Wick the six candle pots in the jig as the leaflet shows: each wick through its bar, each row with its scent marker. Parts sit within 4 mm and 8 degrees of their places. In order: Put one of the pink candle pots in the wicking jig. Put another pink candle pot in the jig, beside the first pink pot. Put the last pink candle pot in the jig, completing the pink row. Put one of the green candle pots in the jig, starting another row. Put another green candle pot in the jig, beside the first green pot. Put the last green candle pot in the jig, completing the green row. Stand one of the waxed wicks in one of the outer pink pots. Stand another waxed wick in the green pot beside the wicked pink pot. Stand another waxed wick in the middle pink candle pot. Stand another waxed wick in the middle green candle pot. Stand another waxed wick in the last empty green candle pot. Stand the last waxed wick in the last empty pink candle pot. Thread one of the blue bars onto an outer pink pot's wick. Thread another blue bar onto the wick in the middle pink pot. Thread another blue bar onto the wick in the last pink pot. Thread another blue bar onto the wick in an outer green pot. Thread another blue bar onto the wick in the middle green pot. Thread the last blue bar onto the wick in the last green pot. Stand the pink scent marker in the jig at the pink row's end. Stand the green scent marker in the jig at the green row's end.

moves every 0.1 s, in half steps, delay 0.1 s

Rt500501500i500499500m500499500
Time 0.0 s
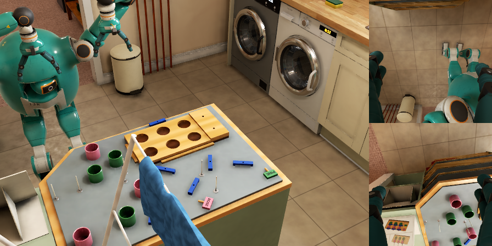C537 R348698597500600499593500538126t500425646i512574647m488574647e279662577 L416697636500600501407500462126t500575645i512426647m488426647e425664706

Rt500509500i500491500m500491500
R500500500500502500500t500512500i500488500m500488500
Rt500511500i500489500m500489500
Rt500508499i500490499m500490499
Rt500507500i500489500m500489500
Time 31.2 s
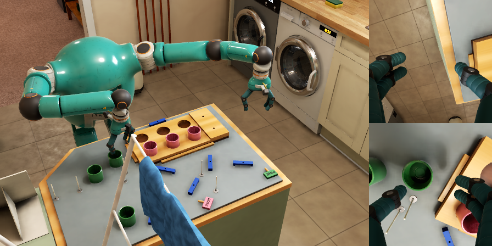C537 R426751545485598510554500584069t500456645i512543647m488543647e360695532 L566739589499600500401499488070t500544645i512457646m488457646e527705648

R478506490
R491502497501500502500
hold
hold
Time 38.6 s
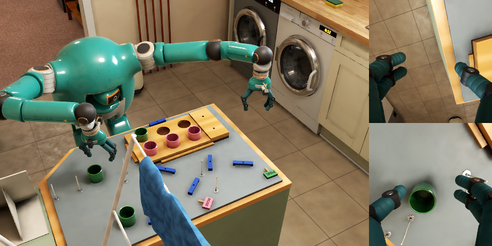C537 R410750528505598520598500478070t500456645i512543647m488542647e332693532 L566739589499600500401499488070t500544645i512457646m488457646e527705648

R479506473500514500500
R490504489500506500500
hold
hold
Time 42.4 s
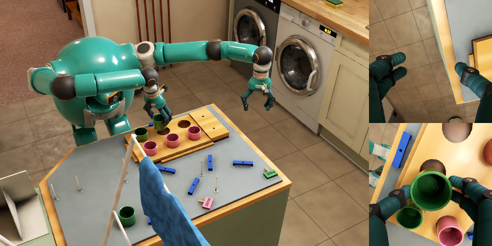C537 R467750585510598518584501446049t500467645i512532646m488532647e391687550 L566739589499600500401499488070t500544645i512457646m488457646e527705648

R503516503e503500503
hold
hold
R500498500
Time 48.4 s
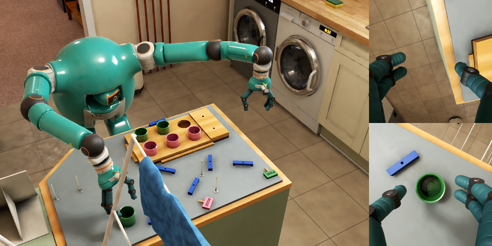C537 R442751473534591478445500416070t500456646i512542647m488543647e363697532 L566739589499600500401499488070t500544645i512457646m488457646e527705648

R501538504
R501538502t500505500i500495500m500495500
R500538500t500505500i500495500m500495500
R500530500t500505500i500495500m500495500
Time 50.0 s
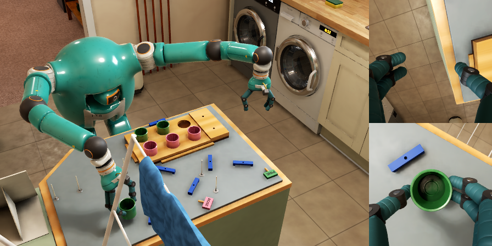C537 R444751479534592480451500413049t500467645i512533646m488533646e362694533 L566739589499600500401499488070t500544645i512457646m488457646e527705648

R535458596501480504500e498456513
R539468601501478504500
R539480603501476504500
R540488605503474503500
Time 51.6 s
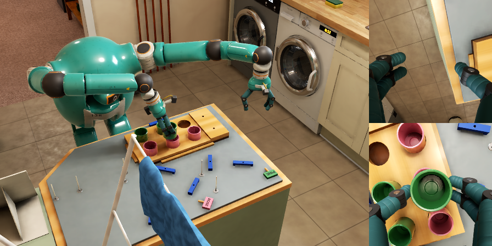C537 R478742568536593510525500403049t500467645i512533646m488533646e386682549 L566739589499600500401499488070t500544645i512457646m488457646e527705648

R541514602503478495500e552508536
R539520601503480495500
R531528584501484496500
R523534566501488497500
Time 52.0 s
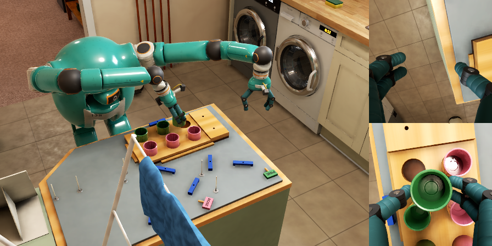C537 R487746590536592516540501408049t500467645i512533646m488533646e397684556 L566739589499600500401499488070t500544645i512457646m488457646e527705648

R515534541501492497500
R507528521499494498500
R502516508
hold
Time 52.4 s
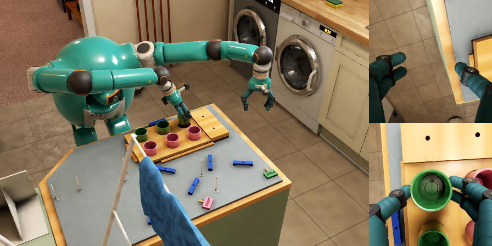C537 R490753598536592518545500411049t500467645i512533646m488533646e401688559 L566739589499600500401499488070t500544645i512457646m488457646e527705648

hold
hold
R497506499
R498514501
R498516501
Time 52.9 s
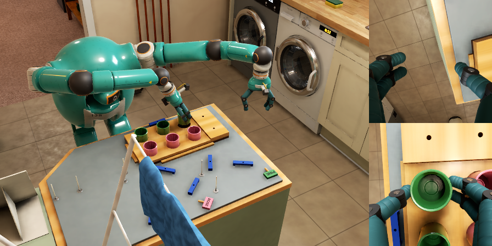C537 R490754598536591518545500411049t500467645i512533646m488533646e401688558 L566739589499600500401499488070t500544645i512457646m488457646e527705648

R500514500
R500514500
R500516500
R498516501
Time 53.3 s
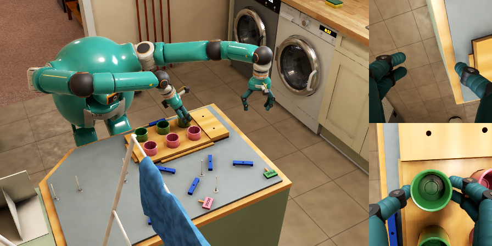C537 R490757598536591518545500411049t500467645i512533646m488533646e401690558 L566739589499600500401499488070t500544645i512457646m488457646e527705648

R498514501
R500508500
hold
R500500500
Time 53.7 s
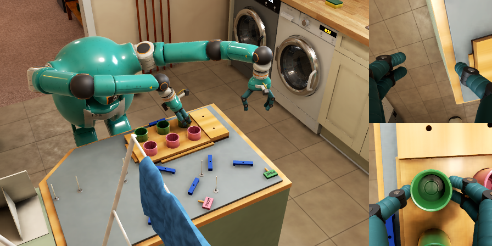C537 R490759598536591518545500411049t500467645i512533646m488533646e401691558 L566739589499600500401499488070t500544645i512457646m488457646e527705648

hold
Rt500509498i500494499m500493499
Rt500503500i500498500m500498500
Rt500499500i500501500m500501500
Rt500498500i500502500m500502500
Rt500497500i500503500m500503500
Rt500496500i500504500m500504500
Rt500495500i500505500m500504500
hold
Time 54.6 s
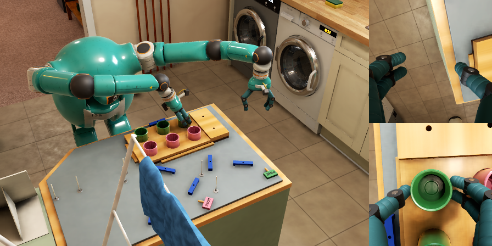C537 R490759598536591518545500411057t500463646i512536646m488537647e401691558 L566739589499600500401499488070t500544645i512457646m488457646e527705648

Ri500502500
hold
R500498500
R500494500e499490504
R500486500
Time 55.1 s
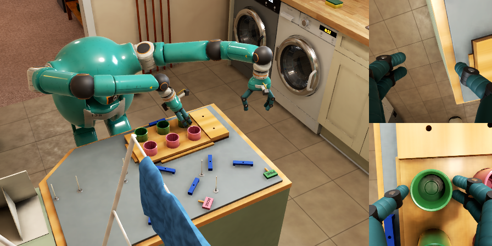C537 R490759598536591518545500411062t500460645i512539646m488539647e401690558 L566739589499600500401499488070t500544645i512457646m488457646e527705648

R500464500
R502446499
R502460499
R500486500
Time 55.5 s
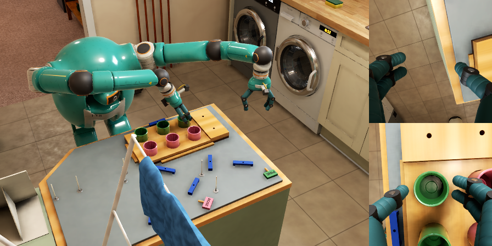C537 R490751598536591518545500411062t500460645i512539646m488539647e400687559 L566739589499600500401499488070t500544645i512457646m488457646e527705648

hold
hold
R483486478499502503500t500508500i500492500m500492500
R462474455496504508500t500512500i500488500m500488500
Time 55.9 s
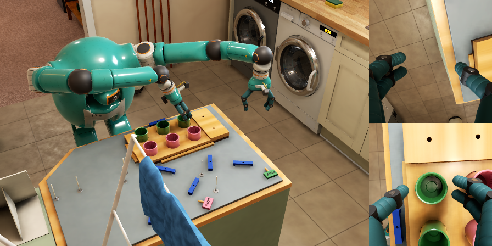C537 R488750596536592518545500411061t500460646i512538646m488538647e399686558 L566739589499600500401499488070t500544645i512457646m488457646e527705648

R446476436493506511500t500512500i500488500m500488500e455470472
R436488426490508514500t500512500i500488500m500488500e452468474
R432494419488510514500t500511500i500489500m500489500e449472472
R432496419486510515500t500504499i500498499m500497499e452478475
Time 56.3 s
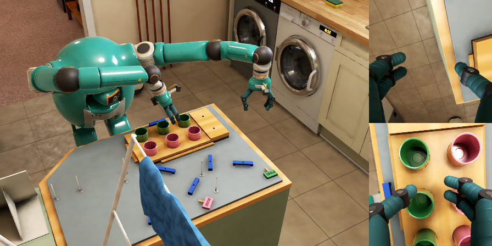C537 R475746581528595509540497408031t500475646i512524647m488524647e388680552 L566739589499600500401499488070t500544645i512457646m488457646e527705648

R432498419485512518500t500503500i500498500m500497500e456480481
R432498421485512518500t500502500i500499500m500498500e457480484
R432498421485512518500t500507498i500495499m500495499e458480486
R432498421485512518500t500501500i500499500m500499500e460482488
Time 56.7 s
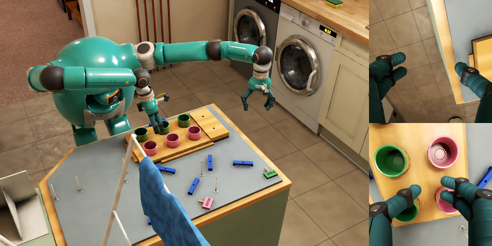C537 R460746563517599496532491406024t500480645i512521646m488520646e378675548 L566739589499600500401499488070t500544645i512457646m488457646e527705648

R432500421484512516500t500504499i500497499m500497499e461484489
R432502421483512514500t500499501i500499501m500500501e461486489
R432502421483512514500t500502500i500499500m500498500e458490488
R433498423485510513500t500505498i500496499m500495499e458490488
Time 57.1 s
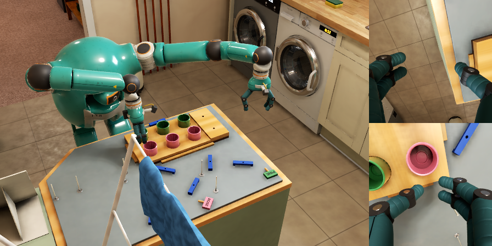C537 R445746546506598484525483405020t500482645i512519646m488519646e369672545 L566739589499600500401499488070t500544645i512457646m488457646e527705648

R439500429489508510500t500499500i500499500m500500501e461494489
R449500439490506507500t500498501m500501501
R462500455492504507500i500501501
R476500472t500498501m500501500
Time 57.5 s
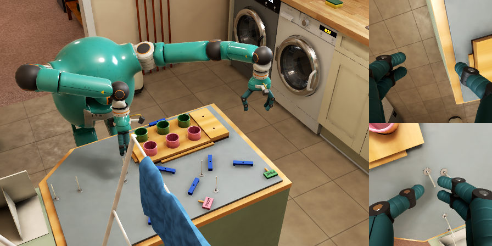C537 R433745532499597476521477405020t500481645i512518646m488518647e361672543 L566739589499600500401499488070t500544645i512457646m488457646e527705648

R489500487499502503500
hold
hold
hold
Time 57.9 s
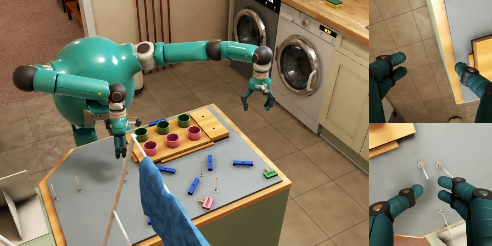C537 R432745531497597476521477405021t500481645i512518646m488518647e361672542 L566739589499600500401499488070t500544645i512457646m488457646e527705648

R500512500t500505500i500495500m500495500
R500522500
R498530501t500505500m500495500
R500530500t500505500i500495500m500494500
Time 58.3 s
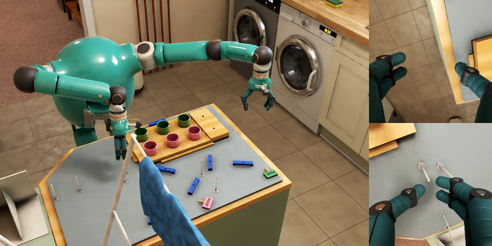C537 R432749531497597476521477405012t500485645i512514646m488514647e361673542 L566739589499600500401499488070t500544645i512457646m488457646e527705648

R500528500t500505500i500495500m500494500
R500522500t500505500m500494500
R500516500t500505500i500495500m500494500
R500510500t500505500i500495500m500495500
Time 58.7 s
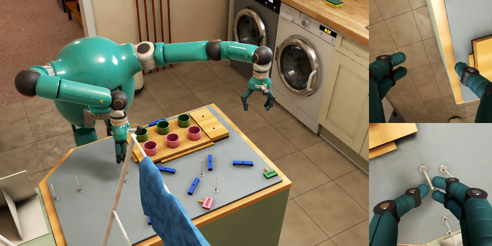C537 R432754531497597476521477405001t500491645i512510647m488508647e362676540 L566739589499600500401499488070t500544645i512457646m488457646e527705648

Rt500504500i500495500
Rt500502499i500499499m500498499
Ri500499499
Rt500502499i500498499m500497499
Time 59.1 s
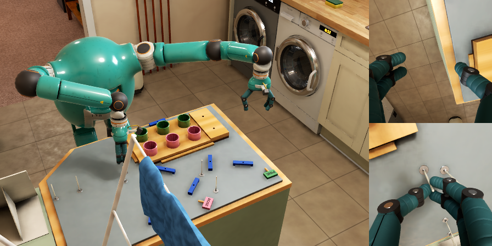C537 R432755531497597476521477405000t500493645i512508646m488505647e362676540 L566739589499600500401499488070t500544645i512457646m488457646e527705648

hold
R500498500
R500488500
R503476501e499484509
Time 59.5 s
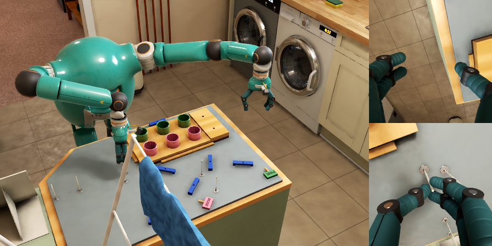C537 R432754531497597476521477405000t500493645i512507647m488504647e362676541 L566739589499600500401499488070t500544645i512457646m488457646e527705648

R509458510
R519444519
R536442535
R553450552
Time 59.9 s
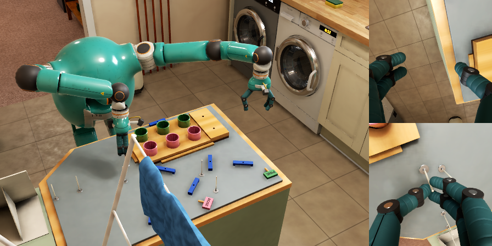C537 R436743535498597476521477405000t500493645i512507647m488503647e365671544 L566739589500600500401500488070t500544645i512457646m488457646e527705648

R560464563e558480538
R563476566
R566490567e567506531
R563502564e564522523
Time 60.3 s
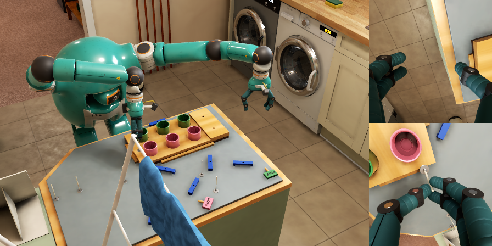C537 R450738549497597476521477405000t500493645i512507647m488503647e378669552 L566739589500600500401500488070t500544645i512457646m488457646e527705648

R541528542499500498500
R516552518
R501548502
R498534501
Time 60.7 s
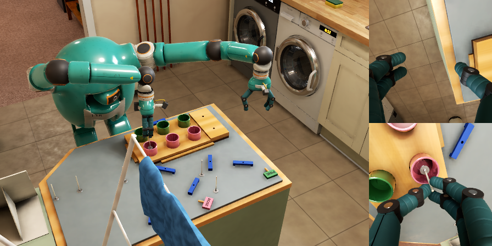C537 R455746555498597476521477405000t500493645i512507647m488503647e385674552 L566739589499600500401499488070t500544645i512457646m488457646e527705648

R500516500
hold
hold
hold
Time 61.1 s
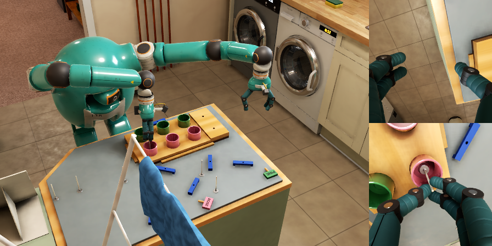C537 R455748555498597476521477405000t500493645i512507647m488503647e385675552 L566739589499600500401499488070t500544645i512457646m488457646e527705648

R503502497502500506500
R507506496505500509500
R506508498
R502508499
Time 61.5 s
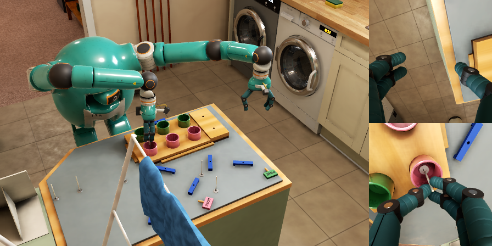C537 R456749554494597478521480404000t500493645i512507647m488503647e387677552 L566739589499600500401499488070t500544645i512457646m488457646e527705648

R500506500
R500506500
R500506500
R500508500
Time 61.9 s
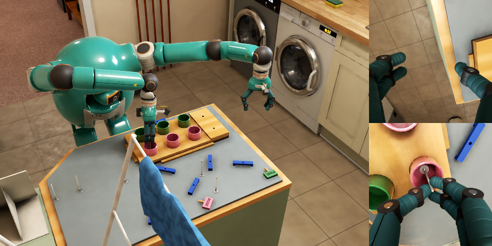C537 R456750554494597478522480404000t500493645i512507647m488503647e388678552 L566739589499600500401499488070t500544645i512457646m488457646e527705648

hold
hold
hold
Rt500501500i500499500m500499500 L487500487499502498500t500491500i500509500m500509500
Rt500500499i500499500m500499500 L471500469499504498500t500488500i500512500m500512500
